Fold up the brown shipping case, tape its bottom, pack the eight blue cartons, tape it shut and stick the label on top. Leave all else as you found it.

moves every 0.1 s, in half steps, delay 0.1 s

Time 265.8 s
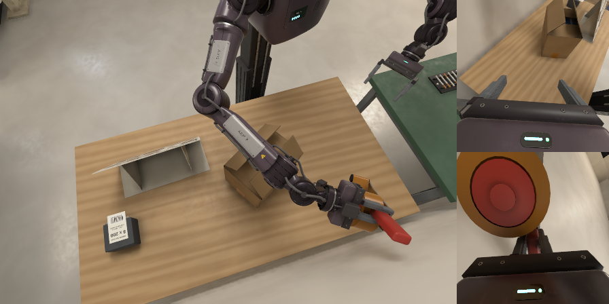C567 R590649265594500466528442577022e478642353 L634680382450570450429500570109e671615492

R501494508 B497475428
B497476431
B498477437
B499480445
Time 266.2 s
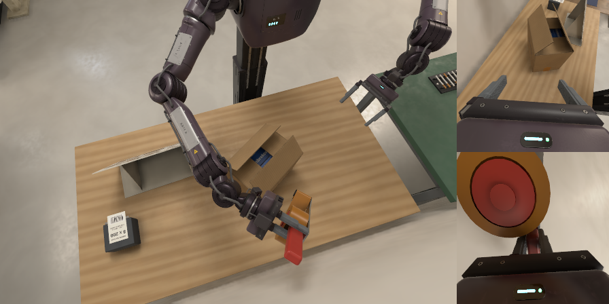C567 R536649255585500447543442569022e446642365 L604680360440571462446500584109e665615460

L503500503 B499484456
B499489468
B499494482
hold
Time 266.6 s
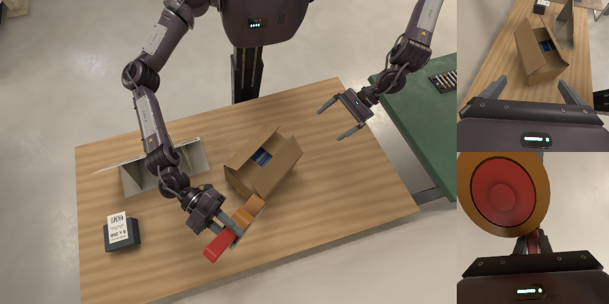C567 R499650255577500436552442563022e427642376 L582680349436571470458500591109e657615439

hold
hold
hold
hold
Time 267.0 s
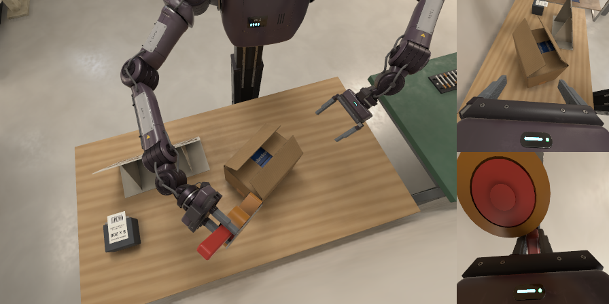C567 R499649256576500435553443562022e426642377 L582680349435570471459500591109e656615438

hold
hold
hold
hold
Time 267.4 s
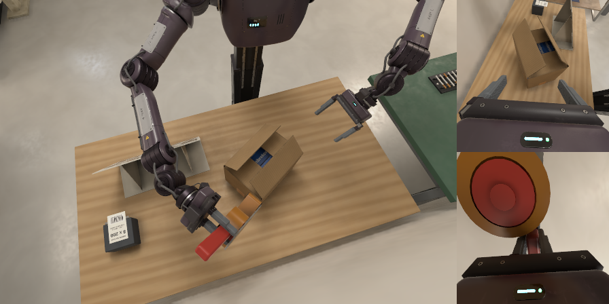C567 R498649256576500435553442562022e426642377 L581680348435571471459500591109e656615438

hold
R499524504 L468498505500494500500
R497554503 L431498509500486500500
R495584503 L398500512498480499500
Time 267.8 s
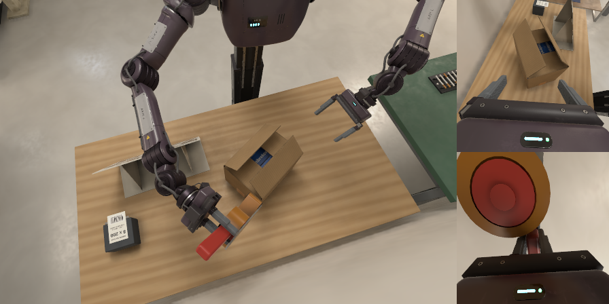C567 R499651256576500435553443562022e426642377 L579680349436570470457500591109e656615437

R493598502 L378498515500476497500
R496612505500502500500 L368498517501472498500
R497614503 L368498517500472500500e461516386
R499610504 L369498516498472499500
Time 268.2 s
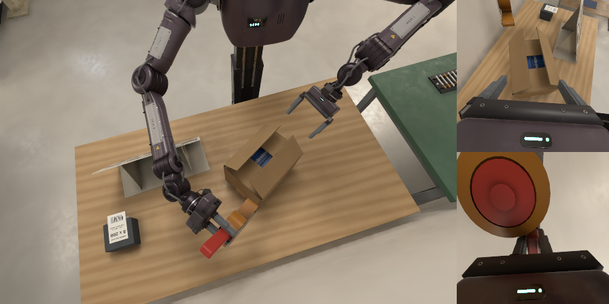C567 R498673256576500435553443562022e433650377 L554680351443571459442500581109e653618424

R499598504 L372498515498472499500
R497572503 L378498517500474500500
R499546504 L384498517500476500500
R501520506 L385500518498476499500
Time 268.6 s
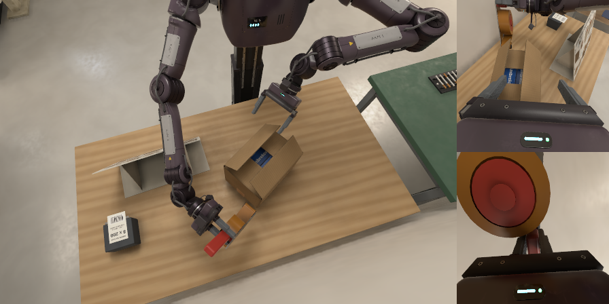C567 R497695255576500435553443562022e446655374 L526680354453572448427501568109e634623394

R501504508 L385502518498476499500
L388518518500472500500e314524440
L395546516499468502500e319532473
L416578515496466502500e353566507
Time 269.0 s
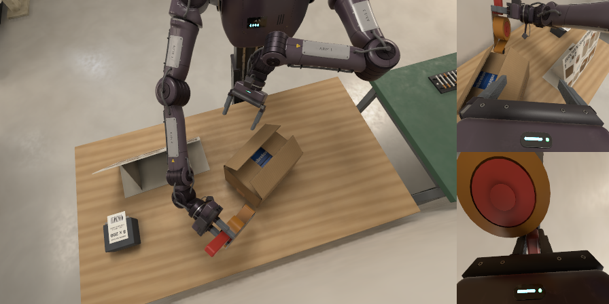C567 R497699255575500434554443562022e449656372 L501682356464572440415502553109e596628374

L451606510495466503500e414600536
L484626507495468503500e465598544
L505634507495470503500e486564533
L512634504493472502500e485536522
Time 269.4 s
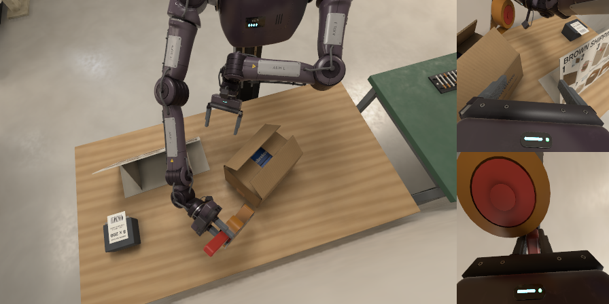C567 R496699255575500434554443562022e449656372 L487704358479569430405502530109e574647380

L510632500493474502500e475528521
L508614499495478503500e474528523
L507586501497484503500e478526521
L509554502497492503500e483516515
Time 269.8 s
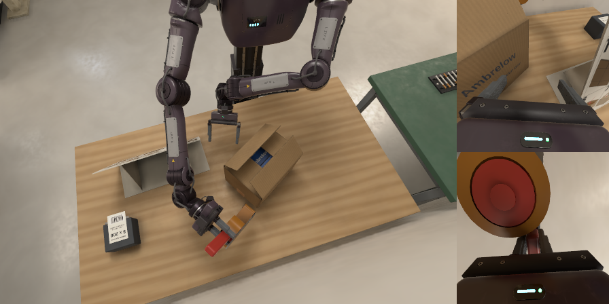C567 R497699255575500434554443562022e450656372 L488731357493565424400501510109e569655386

L507524503
L506506502
hold
hold
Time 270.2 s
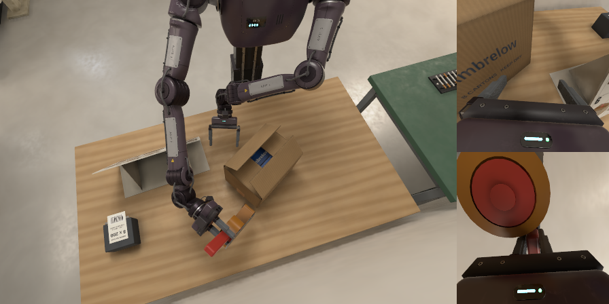C567 R497699255575500434554443562022e449656372 L489739357495564423400500506109e566657388

hold
hold
R501492508
hold
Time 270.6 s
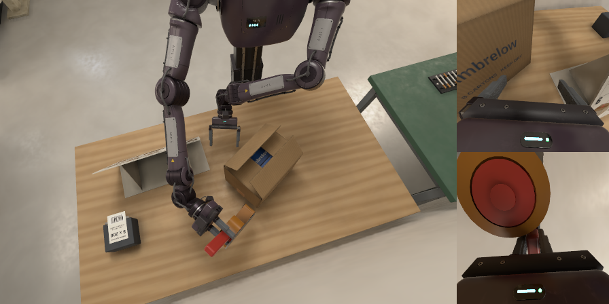C567 R497699256575500434554443562022e449656372 L489739357495564423400500506109e566657388

hold
hold
L513512487500498500500
L524522473e513502500
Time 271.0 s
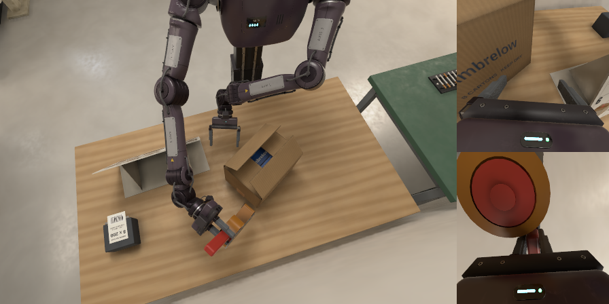C567 R497699256575500434554443562022e449656373 L489739357495564424400500506109e567657388

L531522468e518498497
L533516472500500500500e515492491
L533508472
L531500474
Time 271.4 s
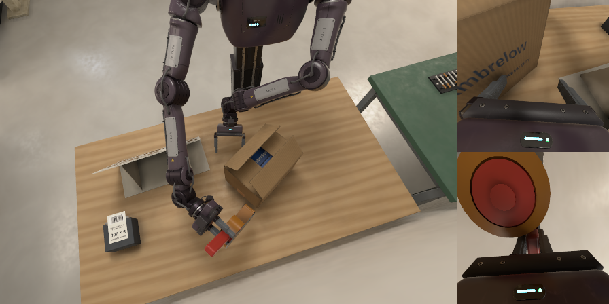C567 R497699256576500434554443562022e449656373 L495744350496564424400500505108e570656387

R501494506 L542502464
L543500463
L543500465
L543500465
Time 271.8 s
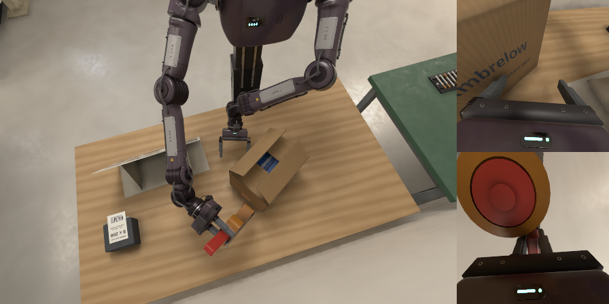C567 R496698256575500434554443562022e449656373 L501744344496565424400500505108e574654384

L541500469
L533498475
L516480500
L500456526
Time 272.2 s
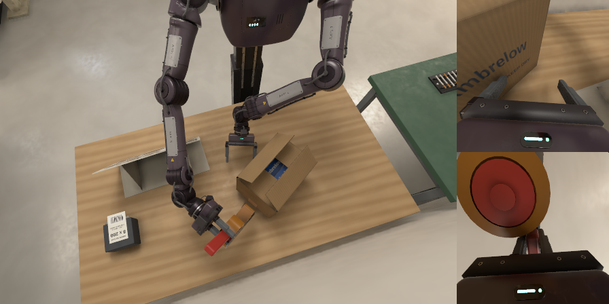C567 R497698256575500434554443562022e449656373 L508743339496565424400500505108e579651382

L491434539500504500500e523488493
L495422542501510498500
L502404532501518498500
L511386524503526500500
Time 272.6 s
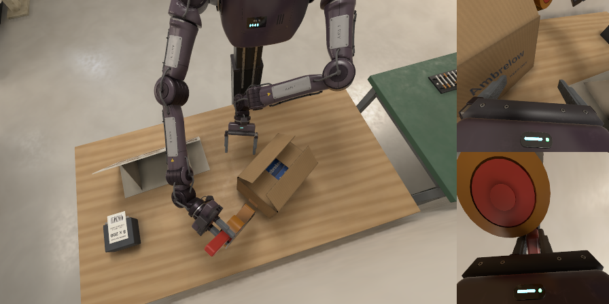C567 R497698256575500434554443562022e448656373 L507729346492565425401500511109e586649381

L516380521506530499500e584462498
L523380519504530498500e583472508
L544392510503530500500e594454514
L568410501504530498500e609426521
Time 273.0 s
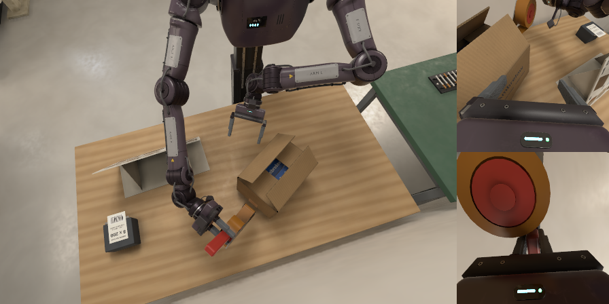C567 R497698256576500434554443562022e449656373 L511703350476568430405500532109e604642381

L591438489503528497500
L609466480501524498500
L618478474503522500500
L617480473503522500500
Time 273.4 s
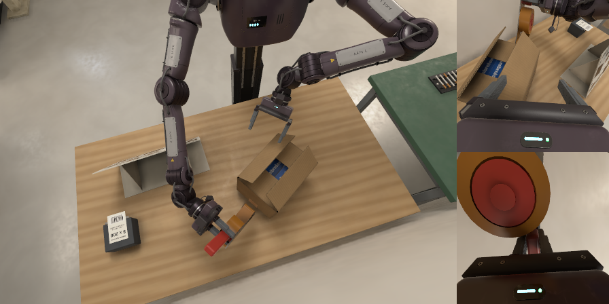C567 R497698256576500434554443562022e449656373 L532692346464569438414501550109e630624390

L613482475503522500500
L603484478501518498500e558470588
L582488481500514500500
L554492487500510500500
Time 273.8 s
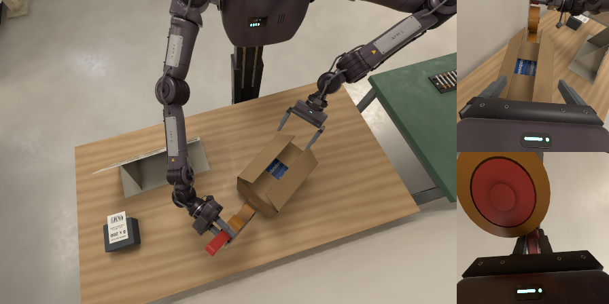C567 R497698256576500434554443562022e449656373 L555688340456571445422500563109e649616413

L528494494
hold
hold
hold
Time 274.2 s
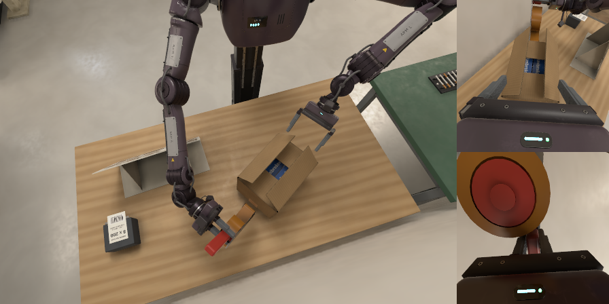C567 R497698256575500434554443562022e449656373 L561687339454571446424500565109e651615419

R493496515500504500500 L491522495500504500500
R488496521500506500500 L483544489502508501500
R489496517 L480556487
L481558485
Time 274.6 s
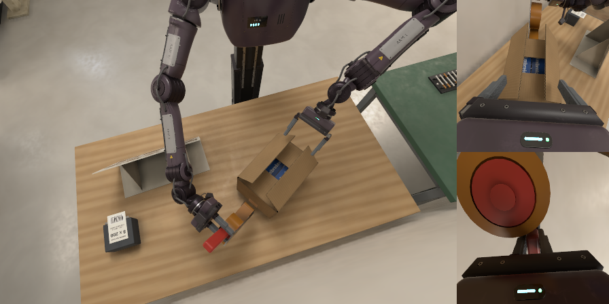C567 R495699258574500432556443560022e444658376 L558694337452571448427499568109e650617416

L488558490e478524464
L494554495e483520473
L498552499e484524479
R504494508 L500556503e482524478
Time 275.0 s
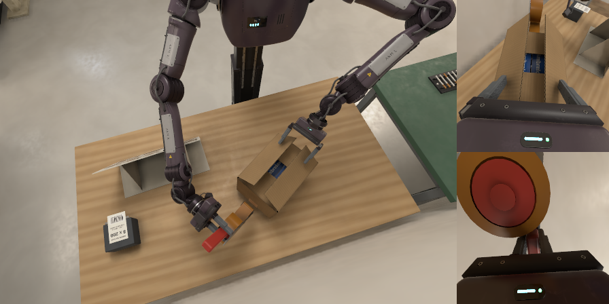C567 R495698258574500432555443560022e443658377 L556706334451570448427499568109e646622409

R512498517 L499556504501500498500e484522479
R520502523 L500548503e484526485
R526506529 L501534506e489516488
R526506531 Le493508492
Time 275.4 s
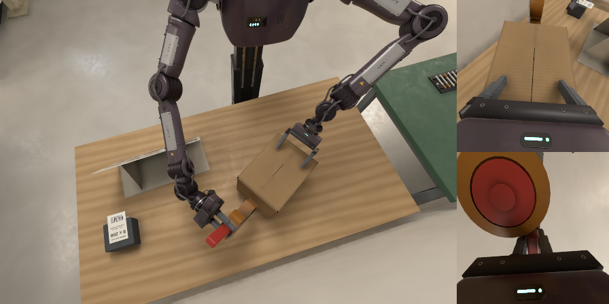C567 R498699262574500432555443560022e442659379 L554714333451569447427500568109e644626407

R526506529
R524500524
R517482517e487496507
R513468513e481490505
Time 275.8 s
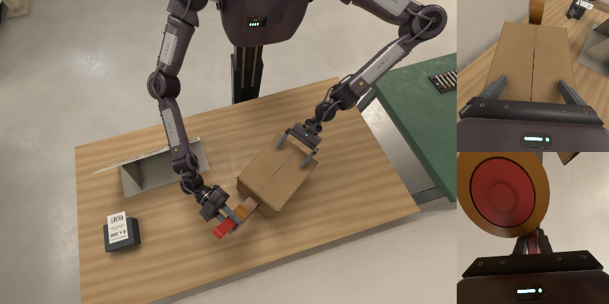C567 R502700267573500432557445561022e439662383 L554714333451569447427500568109e643627406

R509454508e479488504
R509450508e480488502
R509450508e483488502
R506450505e484486500
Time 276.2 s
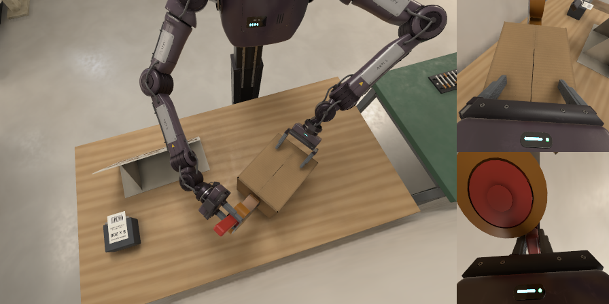C567 R503691267573500432557445561023e433659384 L554714333451569447427500568109e643627406

R503450500504500495500e487486497
R503450500501500498500e488486496
R508452506497500500500e486486499
R517456517493500505500e485488503
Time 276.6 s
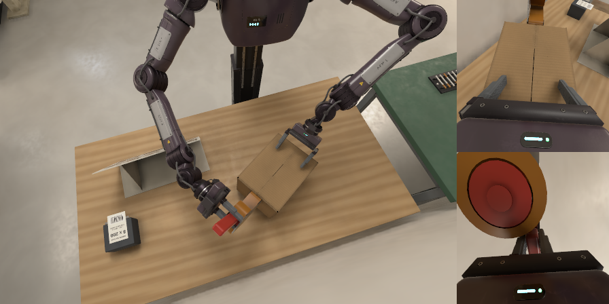C567 R503681267573500432557445561023e429656385 L554714333451569447427500568109e643626407

R524470527492500507500
R528484533491500508500
R527498530491500508500
R527502527489500507500
